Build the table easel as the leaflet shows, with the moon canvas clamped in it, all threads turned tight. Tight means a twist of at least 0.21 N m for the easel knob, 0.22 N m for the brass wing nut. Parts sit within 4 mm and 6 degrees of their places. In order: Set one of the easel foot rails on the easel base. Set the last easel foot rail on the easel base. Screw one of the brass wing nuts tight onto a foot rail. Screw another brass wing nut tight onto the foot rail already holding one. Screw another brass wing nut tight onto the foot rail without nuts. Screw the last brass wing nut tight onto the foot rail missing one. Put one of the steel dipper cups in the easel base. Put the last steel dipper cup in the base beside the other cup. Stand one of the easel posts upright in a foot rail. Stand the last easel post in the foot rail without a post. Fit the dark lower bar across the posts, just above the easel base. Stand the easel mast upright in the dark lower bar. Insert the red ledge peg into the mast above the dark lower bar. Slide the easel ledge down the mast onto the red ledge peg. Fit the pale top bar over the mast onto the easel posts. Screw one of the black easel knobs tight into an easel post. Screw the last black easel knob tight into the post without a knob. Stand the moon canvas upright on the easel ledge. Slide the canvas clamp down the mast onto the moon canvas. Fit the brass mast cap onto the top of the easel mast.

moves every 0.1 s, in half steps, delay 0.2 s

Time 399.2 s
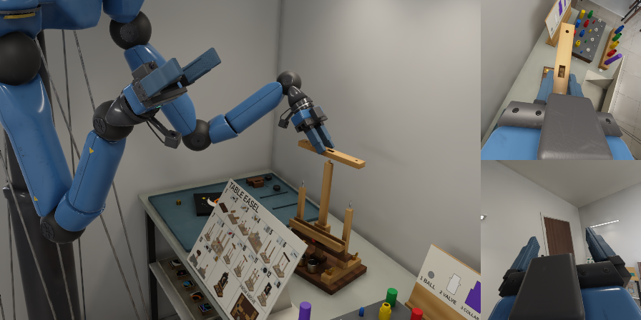C522 R488530446570441459449500414094e410632492 L571625589548571449427500432029e475624610

hold
hold
hold
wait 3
L500504500
L500508500
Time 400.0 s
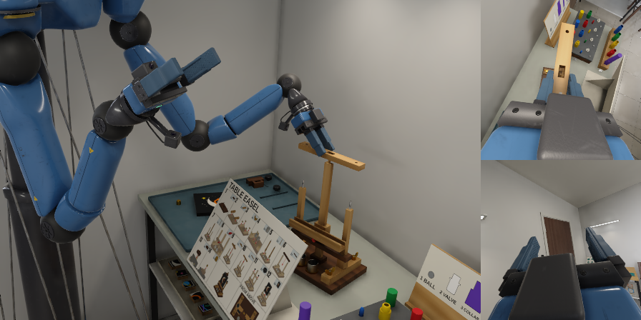C522 R488530446570441459449500414094e410632492 L571626589548570448426500432029e474624610

L498514499
L497516501502500501500
L499516502
L500512500
L500510500
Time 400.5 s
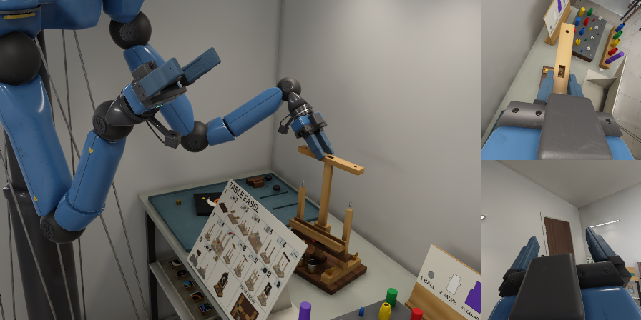C522 R488530446570441459449500414094e410632492 L571630589547571448426500432029e473625610

L500508500
hold
hold
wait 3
L497498501
hold
